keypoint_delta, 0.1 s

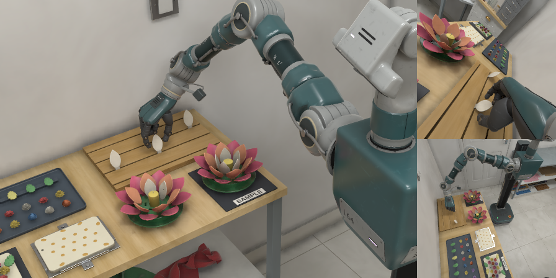R -191 984 1421, -6 100 3, -84 -3 -54, 23, tips 15 21 124, 15 73 125, 6 44 74, -10 40 66, -21 39 59. Base. Camera 1035, -3 57 82, 100 5 0

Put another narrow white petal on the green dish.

R500501499496500497504501502t501504499i500497500m500500500r500500500l500500500 B500500500
